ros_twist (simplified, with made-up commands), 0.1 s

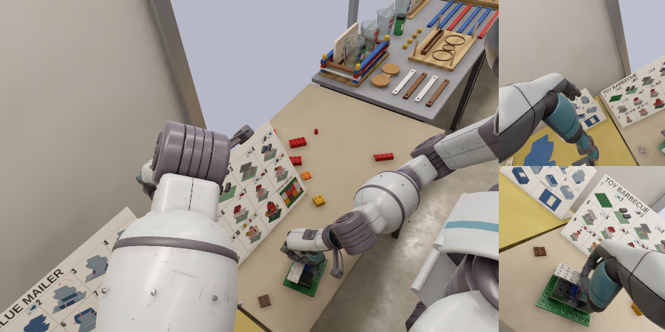R 420 103 55, 7 2 -100, 98 17 8, 0, tips 24 49 128, 29 66 130, 9 54 81. L 517 327 505, 0 0 -100, -100 0 0, 119, tips 22 14 152, 30 -130 154, 6 -130 154. Base. Camera 109 518 1052, 50 -46 -74, -76 -64 -12

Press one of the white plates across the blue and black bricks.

right_twist: {linear: {x: 0.001, y: -0.001, z: 0.005}, angular: {x: 0.00, y: 0.00, z: 0.00}}
right_gripper: {position: 0.000}
right_thumb: {thumb_x: 0.000, thumb_y: 0.000, thumb_z: 0.000}
right_index: {index_x: 0.000, index_y: 0.000, index_z: 0.000}
right_middle: {middle_x: 0.000, middle_y: 0.000, middle_z: 0.000}
left_twist: {linear: {x: 0.000, y: 0.000, z: 0.000}, angular: {x: 0.00, y: 0.00, z: 0.00}}
left_gripper: {position: 0.119}
left_thumb: {thumb_x: 0.000, thumb_y: 0.000, thumb_z: 0.000}
left_index: {index_x: 0.000, index_y: 0.000, index_z: 0.000}
left_middle: {middle_x: 0.000, middle_y: 0.000, middle_z: 0.000}
cmd_vel: {linear: {x: 0.000, y: 0.000}, angular: {z: 0.00}}
